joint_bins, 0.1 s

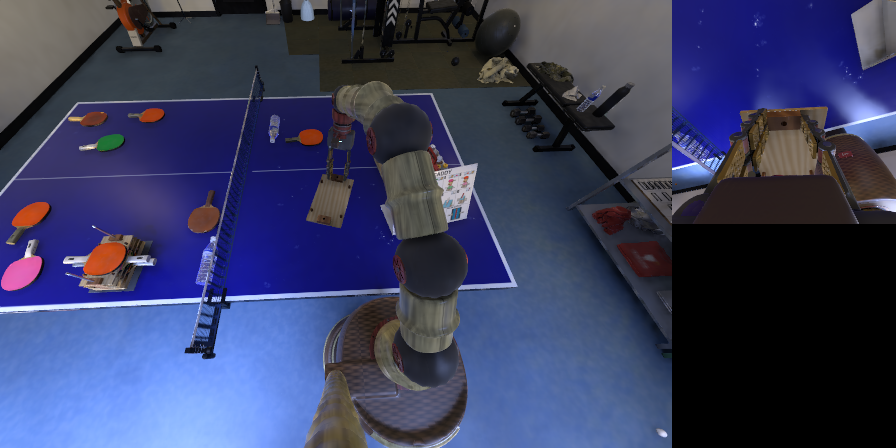R joints -10 36 19 62 8 77 25, 673 151 339, -28 9 -95, -30 -95 0, 49. Torso joints 324. Base. Head -3 60. Camera 48 190 1038, 49 -3 -87, -5 -100 0

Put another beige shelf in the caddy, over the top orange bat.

125 127 128 129 125 128 121 77 128 128 128 128 128 128
